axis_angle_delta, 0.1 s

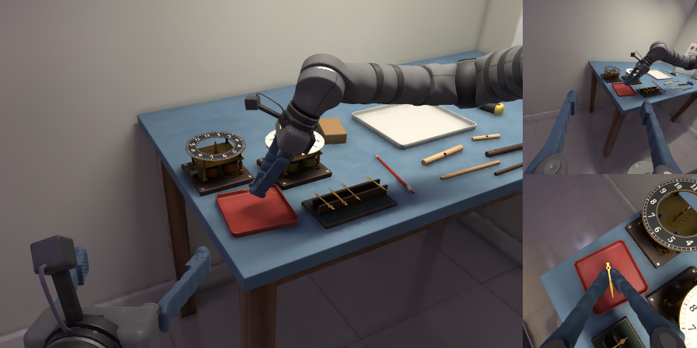R 577 -132 58, 37 25 -89, 56 -83 0, 3. L 480 265 216, 50 -83 -26, -86 -52 1, 124. Camera 159 519 578, 45 -72 -53, -85 -53 0

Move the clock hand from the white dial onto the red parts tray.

right position: -0.1 0.1 -0.8; rotation: 0.08 -0.53 -0.84 0.4; gripper: 0.0
left position: 0.0 0.0 0.0
